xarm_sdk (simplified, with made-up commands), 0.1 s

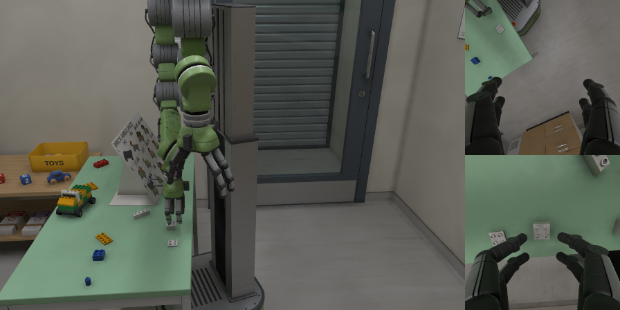R 166 189 772, 0 0 -100, -36 -93 1, 48, tips 18 -32 146, 18 32 147, -18 31 146, -18 -31 146. L 178 555 1081, 0 0 -100, -65 76 0, 126, tips 18 74 147, 18 -74 147, -18 -74 147, -18 74 147. Base. Camera 405 1348 1507, -34 -85 -40, -93 37 0
right.set_servo_cartesian([165.6, 189.4, 772.0, 179.7, 0.2, -21.4])
right.set_gripper_position(325)
right.move_thumb(18.4, -31.9, 146.4)
right.move_index(18.4, 32.3, 146.7)
right.move_middle(-18.4, 31.4, 146.2)
right.move_ring(-18.4, -31.4, 146.2)
left.set_servo_cartesian([178.4, 554.9, 1081.2, 179.8, 0.1, -139.2])
left.set_gripper_position(850)
left.move_thumb(18.4, 74.0, 146.6)
left.move_index(18.4, -74.1, 146.5)
left.move_middle(-18.4, -74.1, 146.5)
left.move_ring(-18.4, 74.1, 146.5)
base.move(0.0, 0.0, 0.0)

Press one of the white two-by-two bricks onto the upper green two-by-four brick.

right.set_servo_cartesian([166.0, 190.0, 749.4, 179.8, 0.2, -21.4])
right.set_gripper_position(208)
right.move_thumb(18.4, -21.8, 146.4)
right.move_index(18.4, 21.6, 146.7)
right.move_middle(-18.4, 21.8, 146.2)
right.move_ring(-18.4, -21.8, 146.2)
left.set_servo_cartesian([178.5, 555.5, 1081.0, 179.8, 0.1, -139.2])
base.move(0.0, -0.1, 0.0)
